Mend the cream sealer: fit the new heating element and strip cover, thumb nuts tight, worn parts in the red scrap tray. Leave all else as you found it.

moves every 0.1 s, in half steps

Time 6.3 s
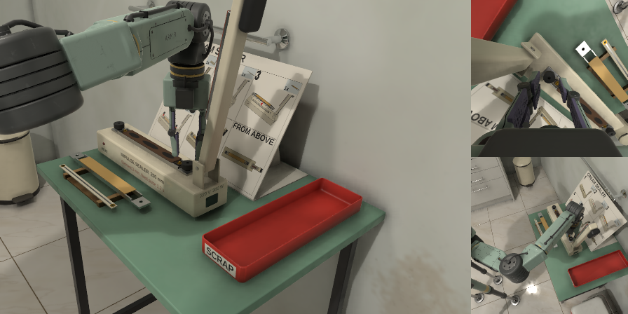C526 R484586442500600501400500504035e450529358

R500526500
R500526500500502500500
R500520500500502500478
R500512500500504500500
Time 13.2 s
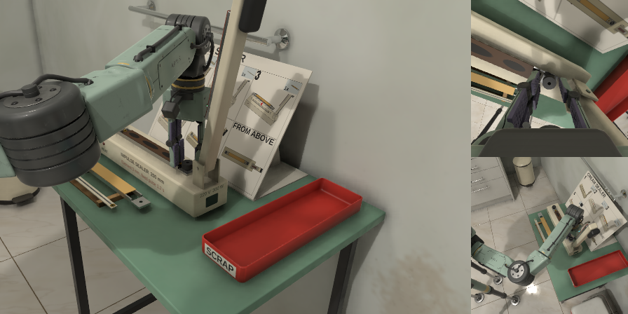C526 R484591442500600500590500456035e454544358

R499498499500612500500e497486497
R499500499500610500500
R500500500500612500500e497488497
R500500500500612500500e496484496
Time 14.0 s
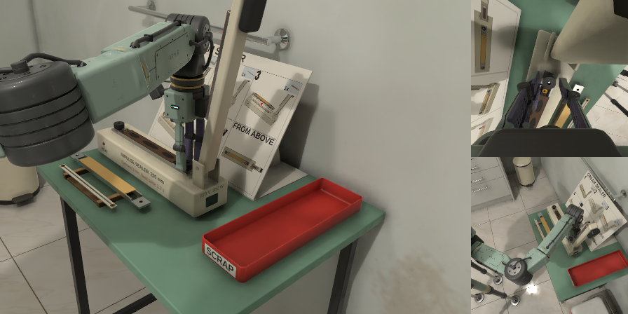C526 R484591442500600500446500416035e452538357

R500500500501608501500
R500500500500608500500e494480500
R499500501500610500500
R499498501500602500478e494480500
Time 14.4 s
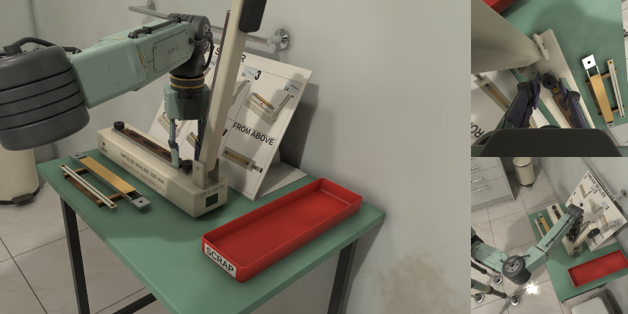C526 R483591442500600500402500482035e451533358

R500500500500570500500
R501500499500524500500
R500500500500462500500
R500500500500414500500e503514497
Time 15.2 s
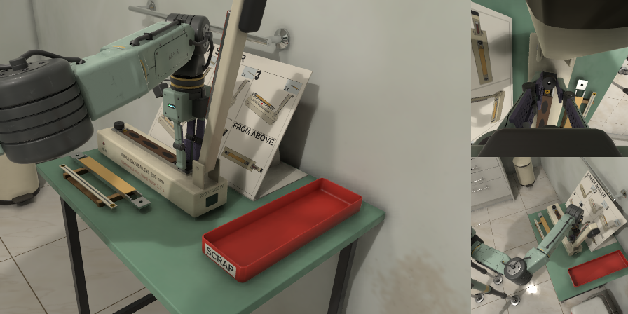C526 R484591442500600500448500415023e452537357

R500500500501390501500
R500500500500388500500e503516497
R500500500500388500500
R500500500500392500500e503514500
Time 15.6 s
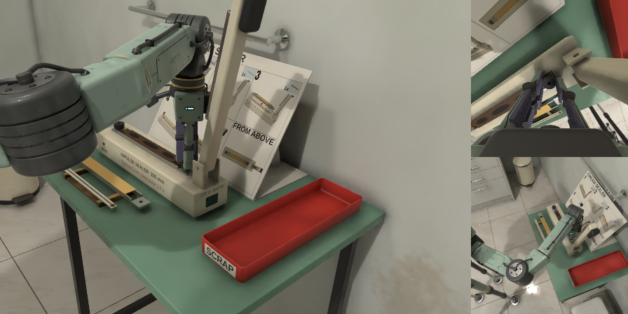C526 R484591442500600500528500404023e453540357

R500500500500390500500
R500500500500388500500e503512503
R500500500500388500500
R500500500500388500500e501512499
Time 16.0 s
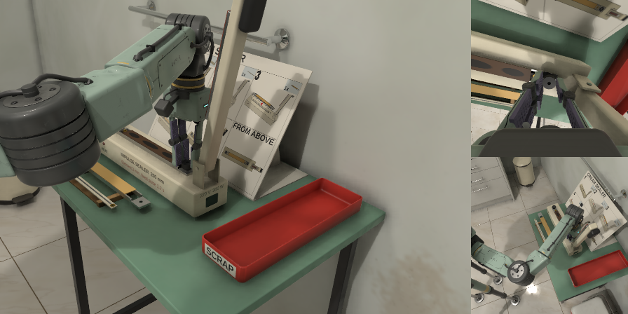C526 R484591442500600500590500457023e454543358

R500500500500390500500
R500500500500398500512e501508501
R500500500500432500500
hold
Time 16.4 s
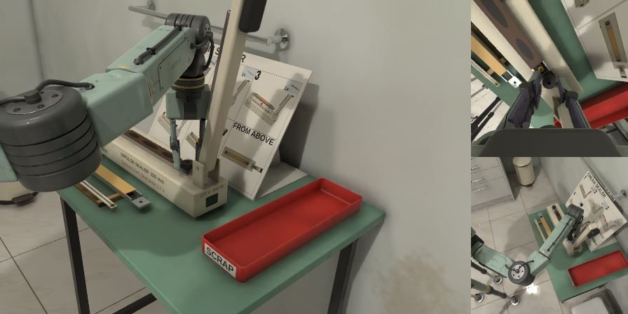C526 R484591442500600500599500516034e454545358

R500500500500532500500
R500500500500576500500e499490499
R500500500500594500500
R499500499500598500500e497486497
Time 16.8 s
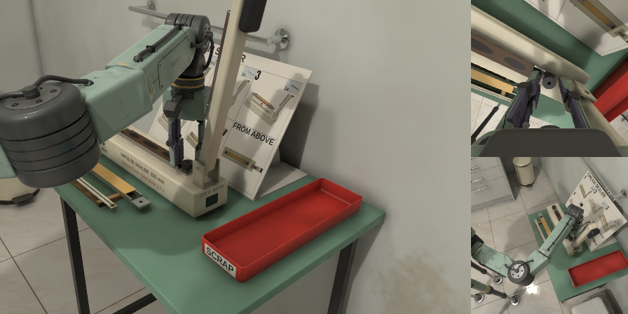C526 R484591442500600500593500462035e454544358

R499500499500596500500
R500498500500596500500
R500500500501598501500e499490499
R500502500501600501500
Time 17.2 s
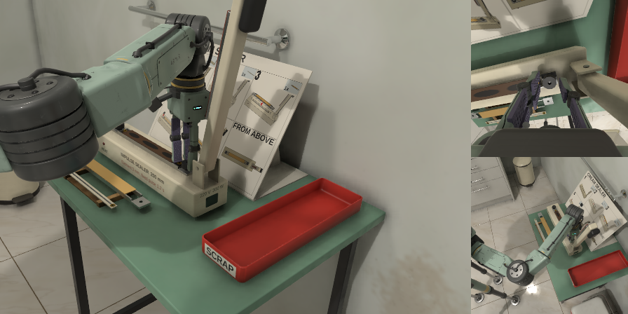C526 R484591442500600500543500410035e453542357

R500500500500598500500e496484496
R500500500500598500500
R500500500500596500500e497486500
R500500500500596500500
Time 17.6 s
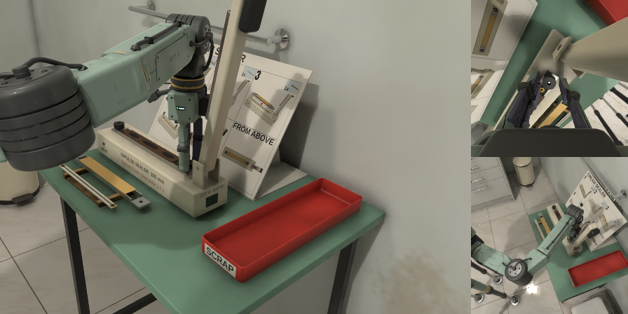C526 R484591442500600500470500404035e453539357

R499498501500596500500e496482502
R499500501500596500500
R500500500500596500500e496484499
R500500500501590501478
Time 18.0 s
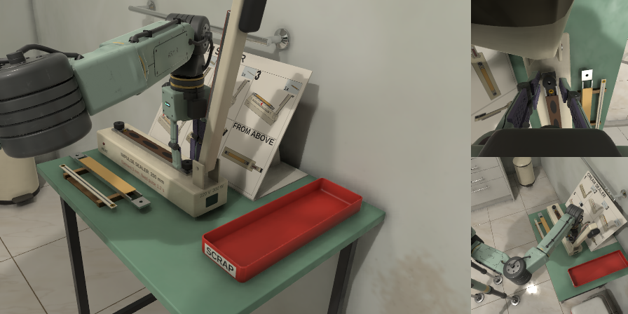C526 R484591442500600500414500449035e452535357

R500500500500560500500
R500500500500520500500
R500500500500468500500e500500500
R500500500500424500500
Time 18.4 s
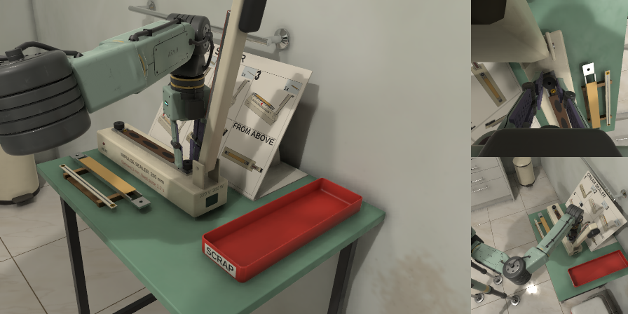C526 R484591442500600500414500448024e452535357

R500500500500406500500
R500498500500402500500e503516497
R500498500500400500500
R500498500500402500500e503512500
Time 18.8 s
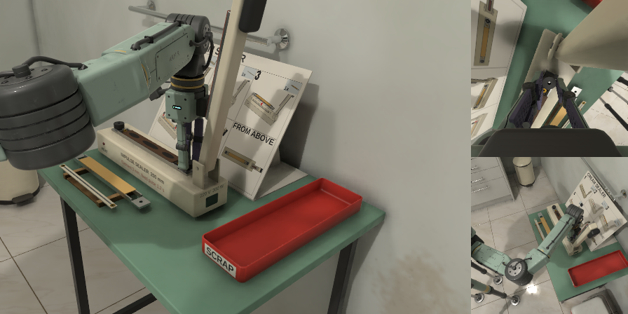C526 R484591442500600500464500407023e453538357

R500498500500404500500
R500498500500402500500e501510499
R500498500500404500500
R500498500500404500500e501510499
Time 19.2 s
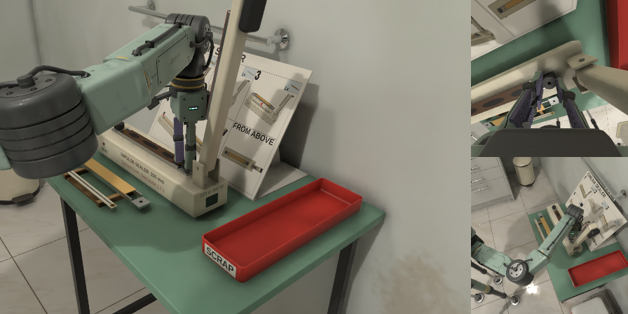C526 R484591442500600500544500410023e453541357

R500498500500400500500
R500498500500404500500e501508501
R500498500500404500500
R500498500500402500500e501508501
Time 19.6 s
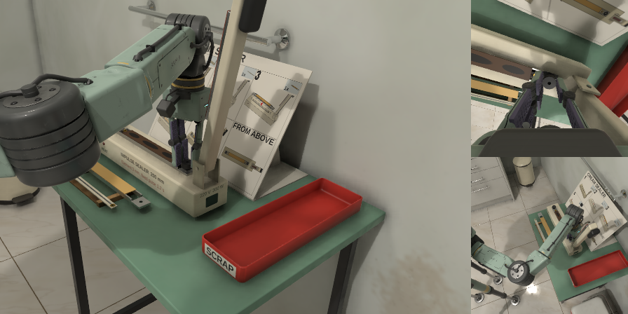C526 R484591442500600500593500463023e454544358

R500498500500400500500
R500498500500408500512
R500498500500446500500e500502500
hold
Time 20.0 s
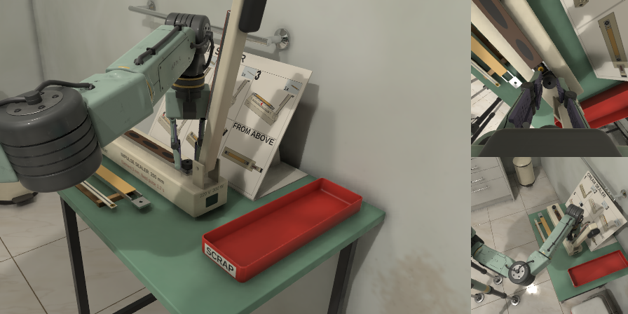C526 R484591442500600500599500515030e454545358

R500500500500498500500
hold
hold
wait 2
R500500500500542500500
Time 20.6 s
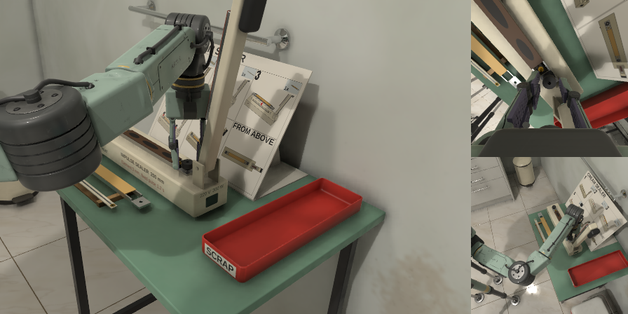C526 R484591442500600500599500515035e454545358

R500500500500584500500e499492499
R500500500500600500500
R500500497500608500500e499488499
R499502499500610500500
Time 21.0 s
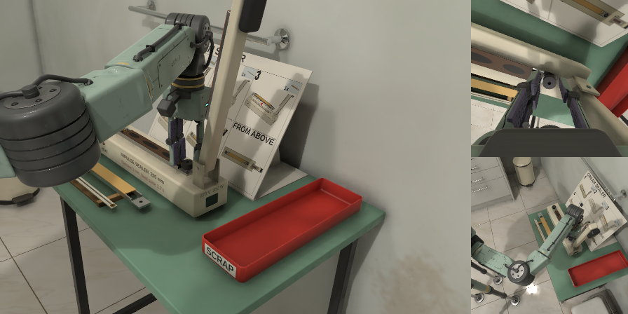C526 R484591442500600500585500447035e454543358

R500500500500610500500e497486497
R500500500501610501500
R500498500500608500500e496482499
R500500500500610500500
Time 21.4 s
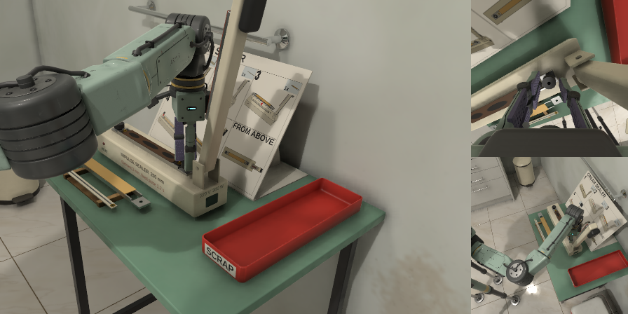C526 R484591442500600500516500401035e453540357

R499500501500610500500e496484499
R500500500500610500500
R500498500500610500500e496482499
R500500500501610501500
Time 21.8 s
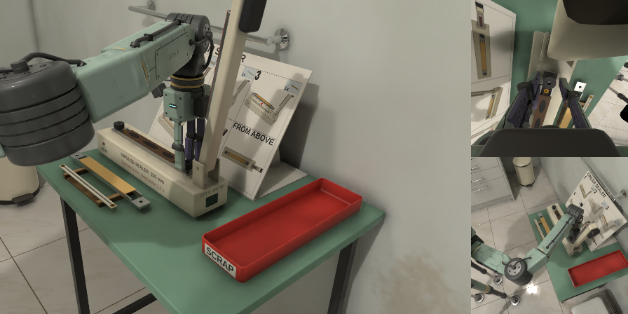C526 R484591442500600500438500422035e452537357

R500500500500604500477e494480500
R500500500500570500500
R499500501500520500500
R500500500500462500500
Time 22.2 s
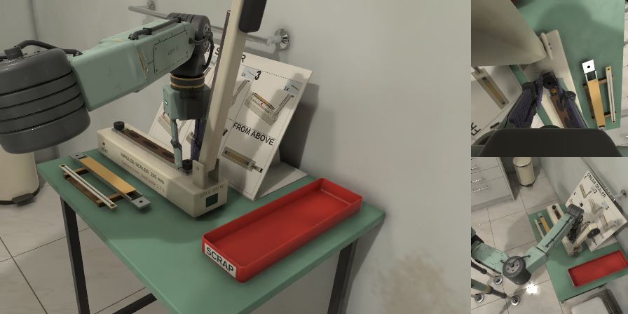C526 R484591442500600500408500461024e452534358

R500500500500414500500e503514497
R500500500500394500500
R500500500500390500500e504518498
R500500500500388500500
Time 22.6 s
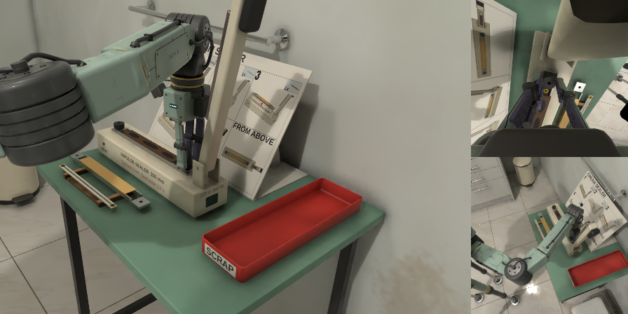C526 R484591442500600500457500410023e452538357

R500500500501390501500e503514497
R500500500501390501500
R500500500500392500500e503514500
R500500500500388500500
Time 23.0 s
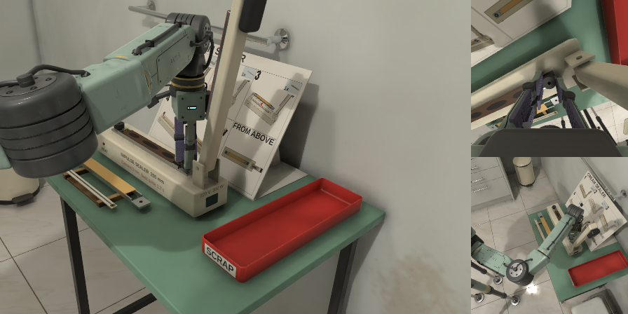C526 R484591442500600500538500407023e453541358

R500500500500388500500e501512499
R500500500500388500500
R500500500500390500500e501512499
R500500500500392500500
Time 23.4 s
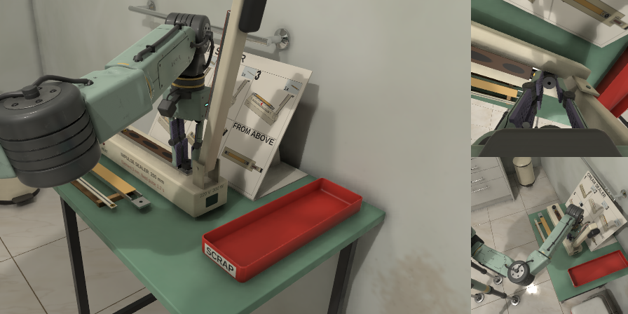C526 R484591442500600500594500466023e454544358

R500500500500396500512e501508501
R500500500500430500500
R500500500500478500500
R500500500500538500500
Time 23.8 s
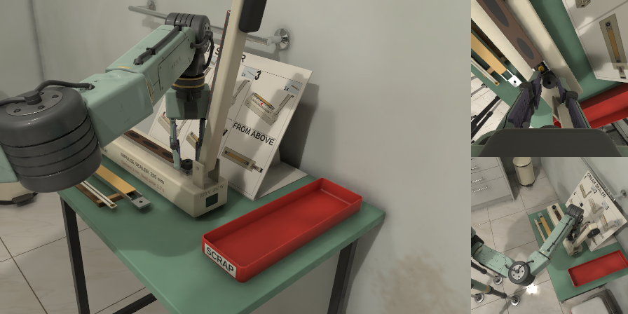C526 R484591442500600500599500516034e454545358

R500500500500586500500e499490499
R500500500500606500500
R500500500500612500500e497486497
R500500500501612501500
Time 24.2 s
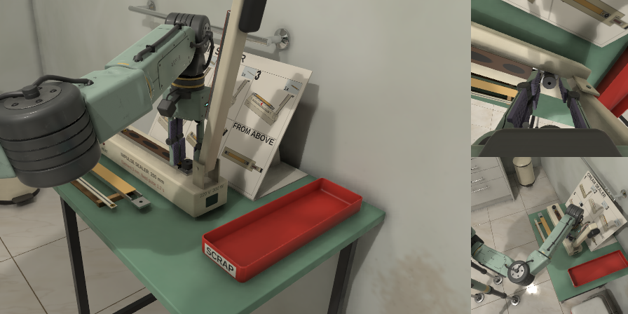C526 R484591442500600500585500447035e454543358

R500498500500612500500e497488497
R500500500500610500500e497484500
R500500500500610500500
R499500499500610500500e496484496
